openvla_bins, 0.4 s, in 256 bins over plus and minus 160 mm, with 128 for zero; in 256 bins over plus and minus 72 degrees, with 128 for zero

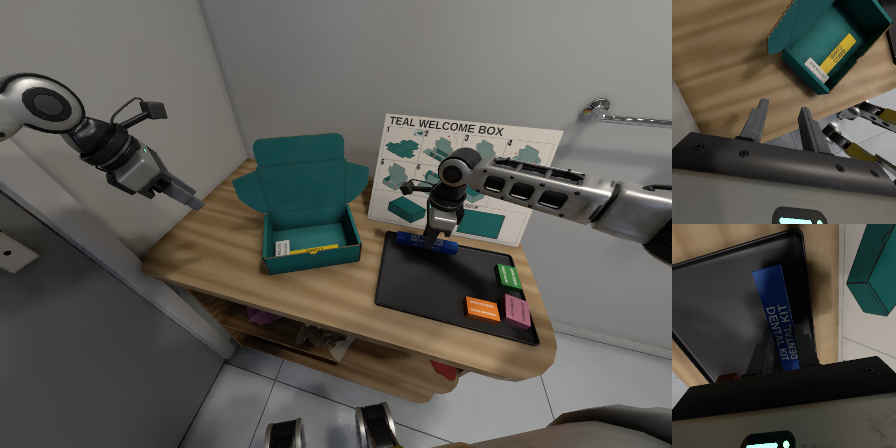R 236 39 575, 0 70 71, 26 -69 68, 27. L -286 -53 443, 32 43 84, 66 54 -53, 40. Base. Head -8 46. Camera 493, 0 -70 -72

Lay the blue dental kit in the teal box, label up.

79 89 107 128 116 116 48 128 128 128 128 128 128 94 128 128 128 128 128
